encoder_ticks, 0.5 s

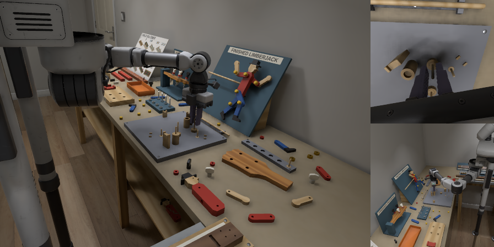R joints -79 89 88 120 90 92 117, 636 137 59, -1 0 -100, 38 -93 0, 16. Torso joints 635. Base. Camera 222 -591 440, 41 81 -43, 90 -43 5
1147,3062,3053,3416,3068,3095,3376,16,635,0,0,2048

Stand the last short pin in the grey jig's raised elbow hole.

1190,3098,2998,3398,3011,3120,3334,16,635,0,0,2048
